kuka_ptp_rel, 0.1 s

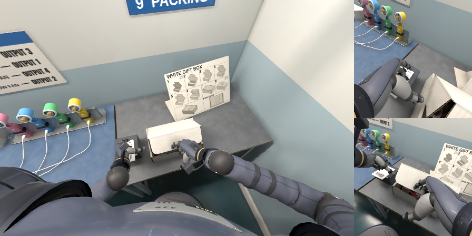R joints 23 35 -71 127 17 -54 59, 311 42 964, -17 41 -90, 85 51 7, 53, tips 15 0 124, 15 93 126, 7 43 74, -10 40 66, -22 40 59. L joints -34 31 -21 129 -38 -62 139, 352 251 926, 66 -32 -68, -33 -94 12, 57, tips 14 2 125, 15 -96 126, 6 -43 74, -10 -41 65, -22 -40 58. Torso joints 850. Base. Head 9 56. Camera 119 12 1549, 55 9 -83, 16 -99 0

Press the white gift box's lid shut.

R: PTP_REL {A1 -0.08, A2 -0.01, A3 -0.04, A4 -0.15, A5 -0.09, A6 0.16, A7 -0.03}
R: GRIP(54.7)
L: PTP_REL {A1 4.79, A2 4.66, A3 0.85, A4 -1.14, A5 12.36, A6 -0.21, A7 -4.10}
L: GRIP(57.0)
L: SET_ring({ring_x 0.0, ring_y 1.1, ring_z 0.5})
SET_torso({t1 1.0})
